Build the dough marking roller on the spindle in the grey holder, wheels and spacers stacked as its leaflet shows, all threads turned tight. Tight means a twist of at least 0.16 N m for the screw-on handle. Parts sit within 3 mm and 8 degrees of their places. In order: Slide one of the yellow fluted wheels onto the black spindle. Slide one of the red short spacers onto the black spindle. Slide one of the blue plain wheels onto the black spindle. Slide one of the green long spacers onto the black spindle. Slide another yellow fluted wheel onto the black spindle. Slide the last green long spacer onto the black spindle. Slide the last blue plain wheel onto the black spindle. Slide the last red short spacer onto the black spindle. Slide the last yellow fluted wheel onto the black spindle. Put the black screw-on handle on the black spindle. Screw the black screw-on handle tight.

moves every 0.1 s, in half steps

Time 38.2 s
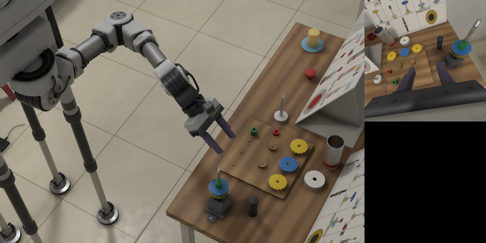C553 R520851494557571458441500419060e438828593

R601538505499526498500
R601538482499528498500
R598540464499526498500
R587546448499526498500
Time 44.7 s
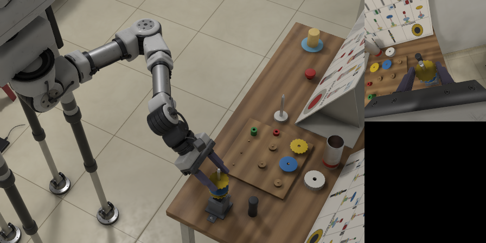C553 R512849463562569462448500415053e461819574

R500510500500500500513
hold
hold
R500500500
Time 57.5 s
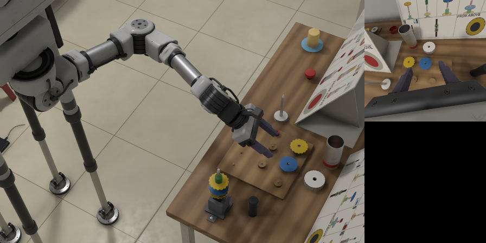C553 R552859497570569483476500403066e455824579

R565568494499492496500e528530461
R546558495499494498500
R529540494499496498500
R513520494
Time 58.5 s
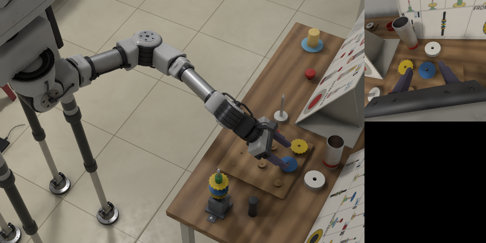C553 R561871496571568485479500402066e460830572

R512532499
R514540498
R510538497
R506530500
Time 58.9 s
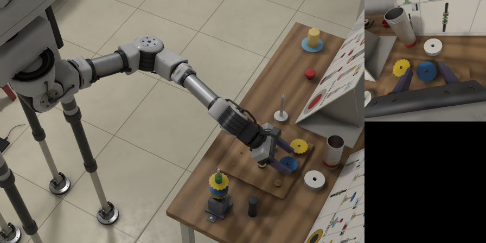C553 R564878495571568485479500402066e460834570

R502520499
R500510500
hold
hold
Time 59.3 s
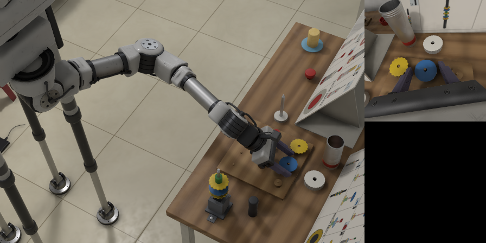C553 R564881495571568485479500402066e460835570

R500500500500498500481
hold
R500500500500500500500
hold
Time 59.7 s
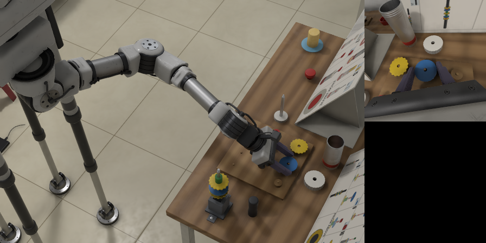C553 R564881495571568485480500402053e460835570

hold
hold
R500500500500500500493
hold
R500500500500500500504
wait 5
R500482500
R499460498
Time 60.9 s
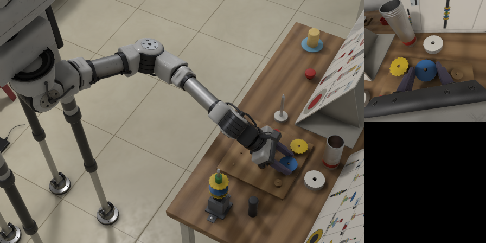C553 R564880495571568485480500402052e460835570

R493436496500502500500
R483424490500504500500e502456514
R464416481500506500500e500450516
R444418472501506502500
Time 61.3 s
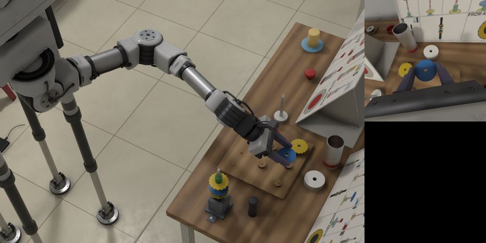C553 R560864493571568483478500403052e460826572

R428426464501506502500
R419432463500508500500
R415436464500508500500
R413440464500506500500
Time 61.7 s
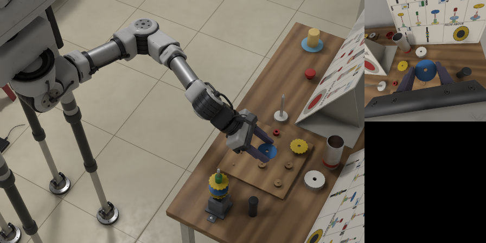C553 R544849486570568480473500404052e459820576

R412440462500506500500
R412442462501506502500
R412442460501508502500
R414446454501508502500
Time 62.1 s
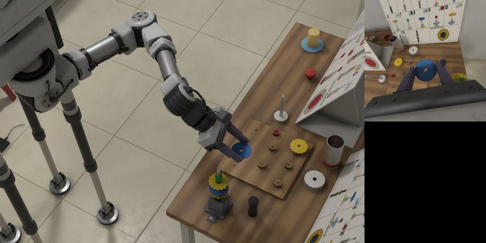C553 R525837478569568477468500405052e459813577

R421460441500506500500e522462473
R433478432500506500500
R458502439
R484516457500504500500
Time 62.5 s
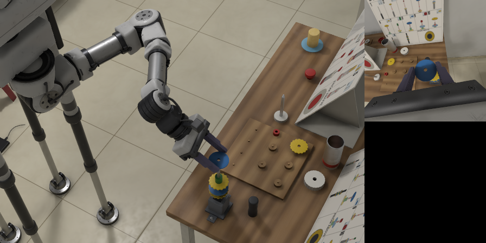C553 R512831466568568474464501407052e464807570

R498516478
R500506492
hold
hold
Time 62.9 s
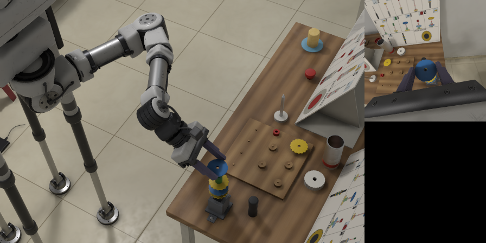C553 R511833463568568473463500407052e465808568

R502502501
R504504501
R504506501
R502508499
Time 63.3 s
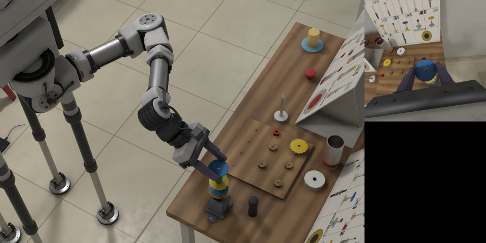C553 R512834463568568473463500407052e465809568

R500510500
R500510500
hold
hold
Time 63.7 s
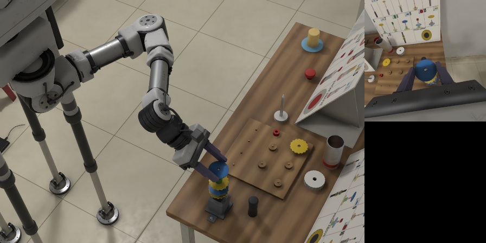C553 R512836463568568473463500407052e465810568

hold
R500514500
R500526500
R500532500
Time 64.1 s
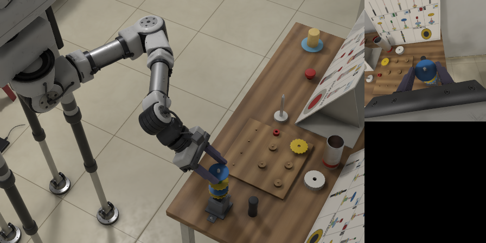C553 R512838463568568473463500407052e465811568

R500530500
R500520500
R500512500501500502514
hold
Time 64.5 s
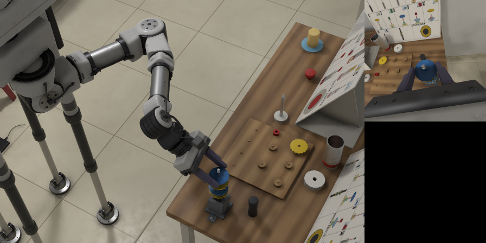C553 R512843463568569473463500407052e465814568

hold
hold
hold
hold
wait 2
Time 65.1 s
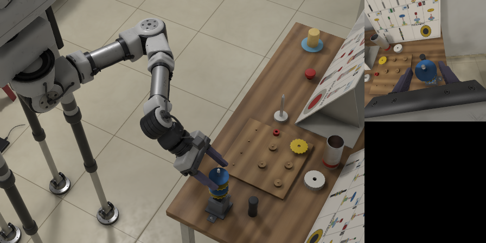C553 R512843463568569473463500407066e465814568

R485486506
R471472514500498500500
R457458533500492500500
R454456552500484500466
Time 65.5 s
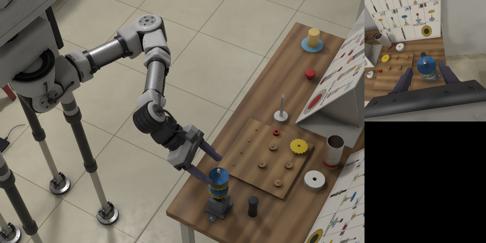C553 R507838467568569475465500406066e463811571

R477480579500476500500
R509508597500472500500
R537530602500470500500e453514555
R550538598501470502500
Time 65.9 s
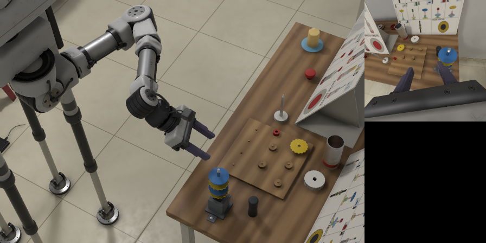C553 R507838485572568488483500401053e455811581

R561540591501470502500
R567542583500470500500
R574542577500470500500
R576540572500470500500
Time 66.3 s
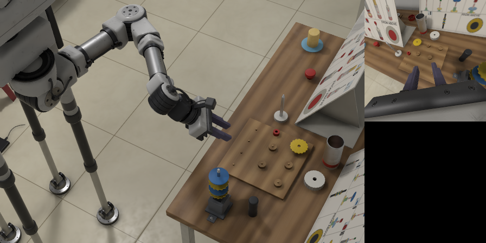C553 R519845501572569502502500400032e450816586

R581540566500470500500
R583542560500470500500e515514485
R584544555500470500500e523512477
R585546551500472500500
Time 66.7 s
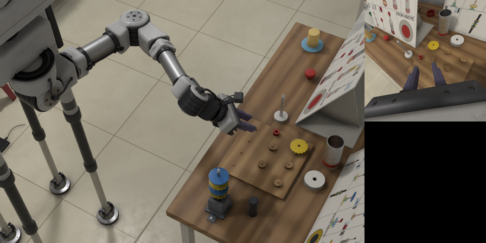C553 R536854515570569517524500403032e452819583

R581554546500472500500
R575556537499472498500
R555550524499478498500
R531540514500486500500
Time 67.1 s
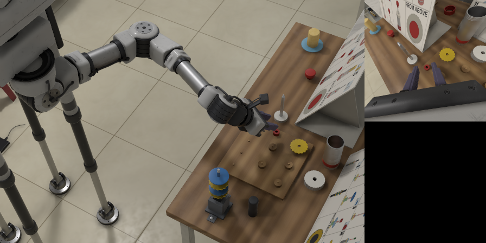C553 R553867524564570532545500411032e458825575

R514520506
hold
hold
R500500500
R501502502
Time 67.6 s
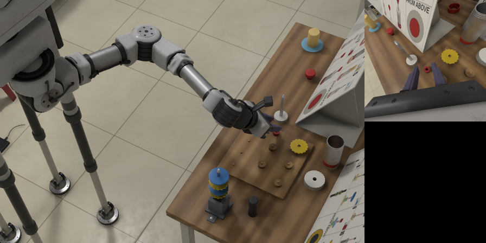C553 R555870525563570534547500412032e459826574

R505514503
R510526506
R512536507
R512538507
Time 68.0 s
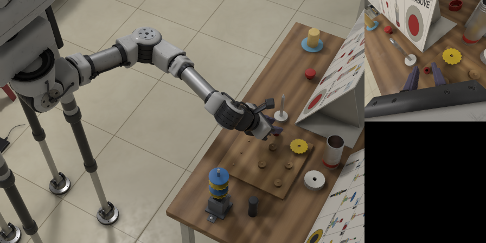C553 R557874526563570534547500412032e459828573

R507536504
R502528501
hold
R501504502
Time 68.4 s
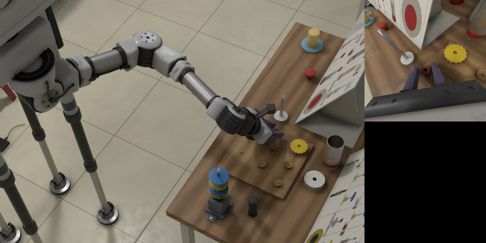C553 R558880527563570534547500412032e459831573

hold
R500500500500498500481
hold
hold
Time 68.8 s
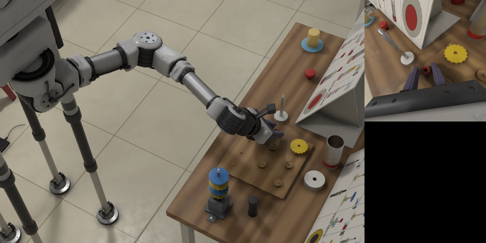C553 R558880527563570534548500412032e459831573

R500502500
hold
hold
R500502500500500500492
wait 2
R500482500
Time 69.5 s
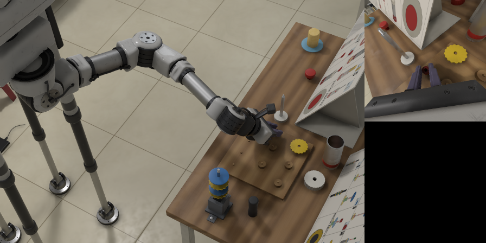C553 R558880527563569534548500412019e459831573

R499460498500502500500
R493436491500508500500
R484422482500516500500
R469418463500522500500
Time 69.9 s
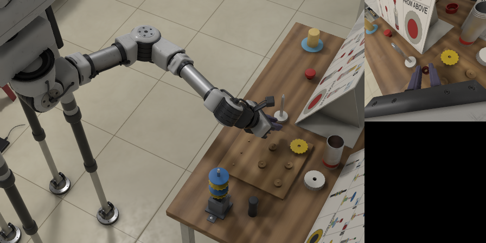C553 R556868525565569531543500410019e458825575

R453422445500526500500e491456519
R440430434502526499500
R432436430500526500500
R427444427501526502500
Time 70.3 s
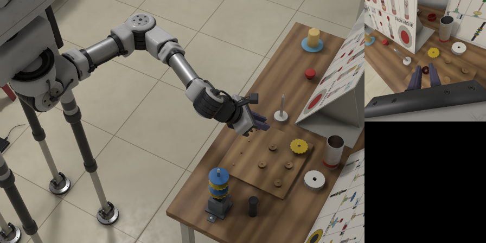C553 R544853512570569518525500403019e456818579

R427446427501526502500
R426448427500526500500
R426448427500526500500
R426446427500526500500
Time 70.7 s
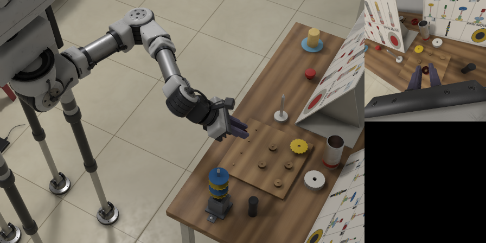C553 R529841497572569505506500400019e457812579

R425448426501526502500
R426450423501526502500
R429452418498526501500e522470473
R439466409498526501500e529472463
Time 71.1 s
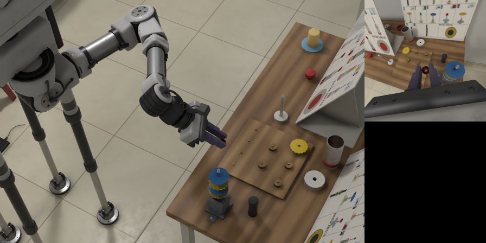C553 R513831481572569491487500401019e460806575

R451482408500526500500e534480451
R474502422500520500500
R491516446500514500500
R501514475
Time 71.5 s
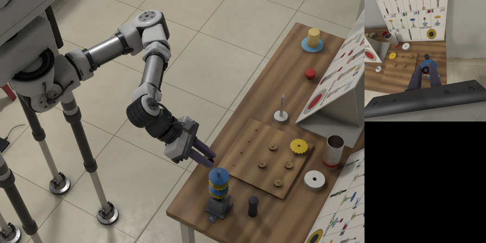C553 R506830465569569481473500404019e466804566

R502504491
hold
R500500500
R502500501
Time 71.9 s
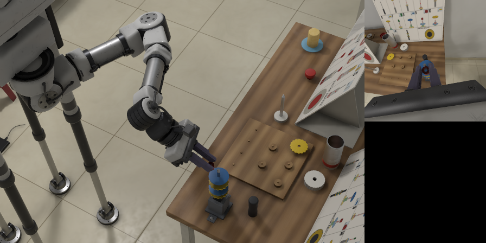C553 R507830464569569480472500404019e467805565

R510502499
R520502496
R526502495
R522502496
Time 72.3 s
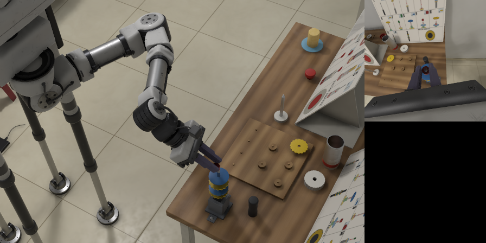C553 R511831464569569480472500404019e467805564

R514504498
R504508499
R500510500
R500508500
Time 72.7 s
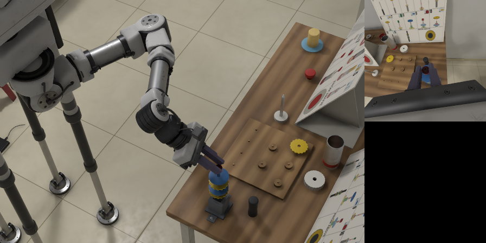C553 R512832463569569480472500404019e467806564

hold
R500502500
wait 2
R500512500
R500522500
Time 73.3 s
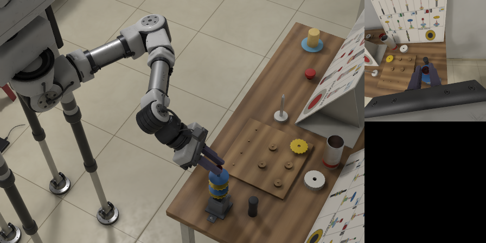C553 R512834463569569480472500404019e467807564

R500526500
R501522502
R501516502
R500510500500502500513
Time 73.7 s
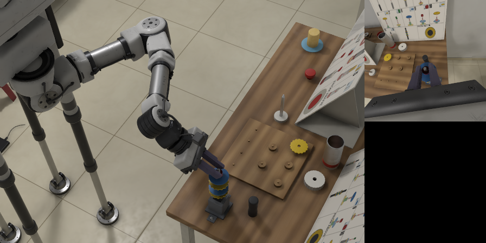C553 R512838463569569480472500404019e467809565

hold
R500502500500500500500
hold
hold
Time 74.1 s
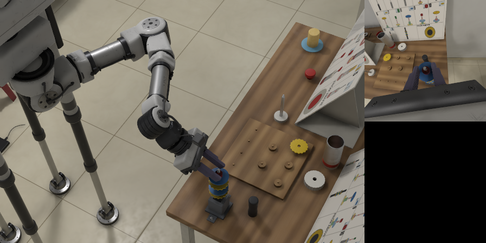C553 R512839463569569480471500404032e467810565

hold
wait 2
R487486504
R472470510
R460454526500498500500
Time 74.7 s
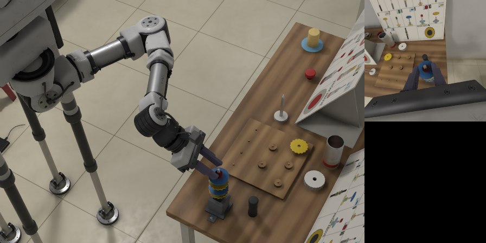C553 R509836464569569479471500404032e466808566

R461448544500494500534
R490460569500494500500
R526484586500492500500
R557506590500492500500
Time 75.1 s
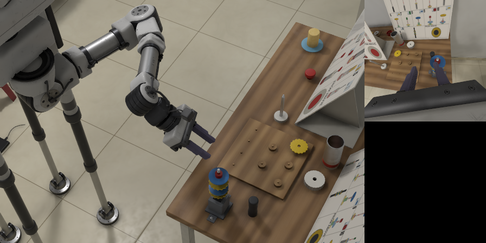C553 R507828478570569482476500403049e459806576

R569520582500492500500
R577530574500492500500
R581534567499492498500
R583538560499492498500
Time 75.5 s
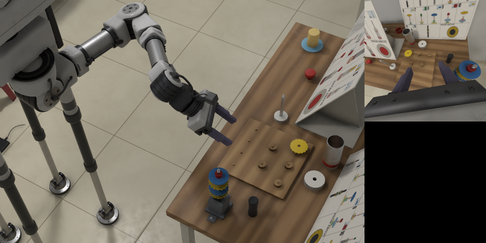C553 R523834493571569486481500402066e451813584

R584542555499492498500
R584546549499492498500e499522498
R585550545501492498500e506520492
R586554538502492499500e514524484
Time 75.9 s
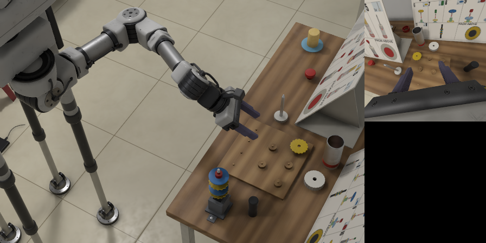C553 R538842503572568490486500401066e451818585

R586556534500492500500e519524478
R584562526499492498500
R583566522499492498500
R579570513499492498500
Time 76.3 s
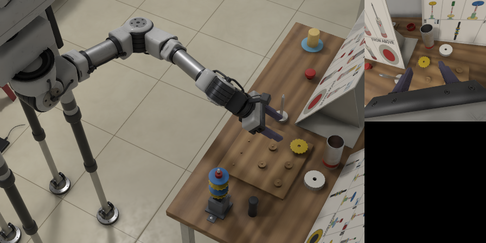C553 R556855509573568494492500400066e455824580

R571570509499492498500
R551560504499494498500
R531542500
R516520498
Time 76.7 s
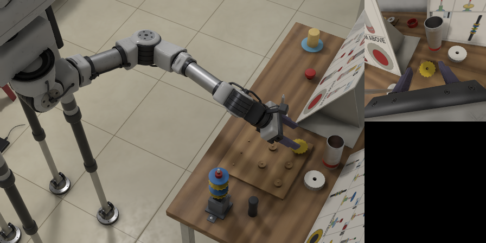C553 R570869511573568498497500400066e459830573

hold
hold
hold
hold
hold
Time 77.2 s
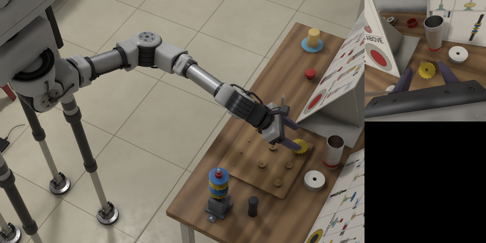C553 R571870511574568497497500400066e459830572

R506514500
R513526501500498500500
R515538500
R513540501
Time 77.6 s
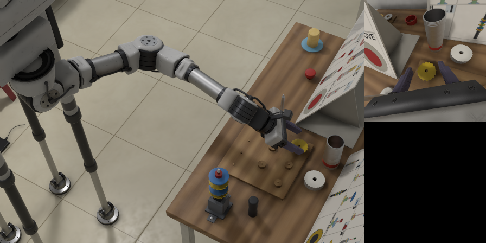C553 R573876511574568498498500400066e460833570

R507536502
R502526499
R502514499
hold
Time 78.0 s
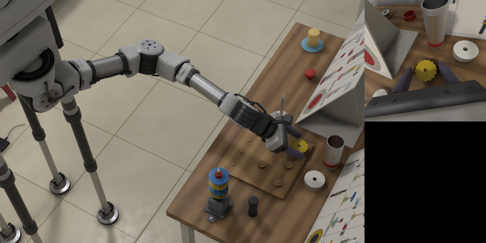C553 R574881511574568498498500400066e460836569

hold
R498500501500500500481
hold
R500500500
hold
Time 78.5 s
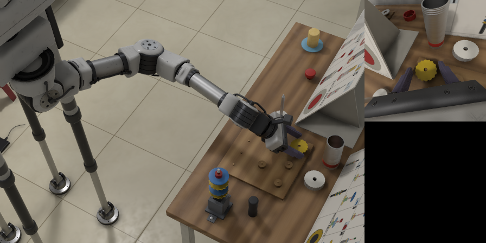C553 R574881511574568498498500400066e460836569

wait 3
R500500500500500500491
hold
hold
R500484500
